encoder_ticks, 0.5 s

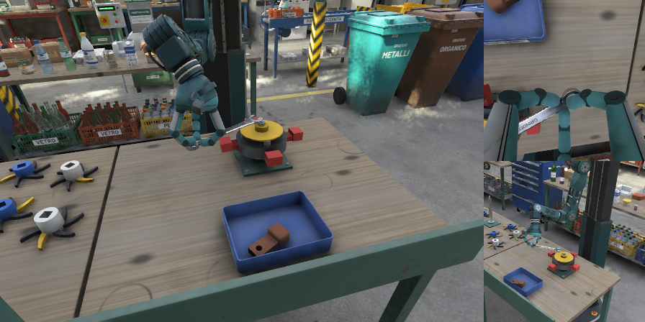R joints 3 3 111 36 -96 108, 433 33 147, 13 -7 -99, -26 -96 4, 15, tips 0 -17 135, 11 6 132, -14 8 135. Torso joints 811. Base. Camera 977 187 478, -82 -7 -57, -7 100 -3
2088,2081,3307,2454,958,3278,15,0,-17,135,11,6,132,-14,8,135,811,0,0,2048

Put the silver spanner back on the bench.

2175,2178,3127,2513,793,2934,0,0,-5,125,-1,-1,122,4,-2,119,811,0,0,2048
